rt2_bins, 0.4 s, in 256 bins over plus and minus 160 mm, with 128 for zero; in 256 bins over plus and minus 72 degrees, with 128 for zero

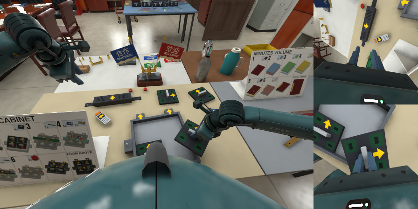R 365 -166 112, 19 24 -95, 81 -59 1, 13. L 503 299 309, 45 7 -89, -87 -19 -46, 34. Base. Head 0 49. Camera 108 0 596, 66 0 -75, 0 -100 0

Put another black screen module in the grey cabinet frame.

0 117 165 127 128 128 185 255 129 130 129 128 127 129 177 128 128 128 128 128
